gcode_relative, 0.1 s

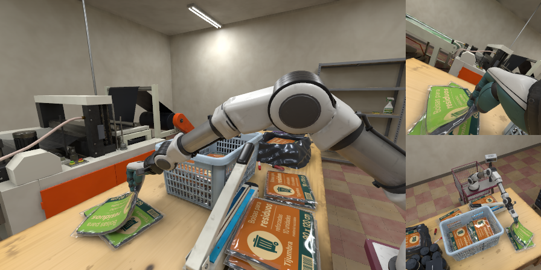R 1107 37 171, 35 8 -93, 93 -16 34, 0, tips 9 54 115, 19 34 118, 5 67 123, -12 69 121. Camera 563 427 514, 50 -84 -23, -86 -51 -1

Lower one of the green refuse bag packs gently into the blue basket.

G91 G1 X0.6 Y-0.1 Z5.8 A0.0 B0.0 C0.0 S0.2
